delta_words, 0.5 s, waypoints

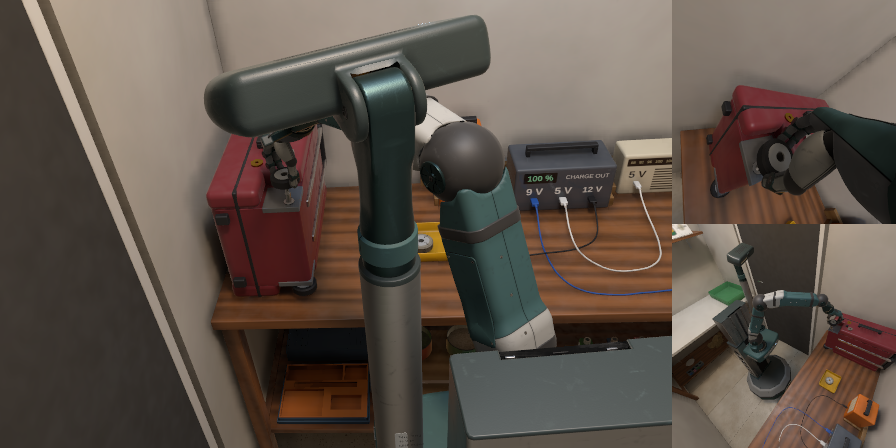R -165 615 973, -1 100 -1, -55 0 83, 50, tips 15 14 124, 24 79 125, 6 78 125. Base. Camera 1643, -6 61 79, 99 10 0

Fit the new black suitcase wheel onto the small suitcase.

R left 1 down 22 near 1 tipaway 1 cw 2 close 15t504534492i498483497m500483495 B500500500
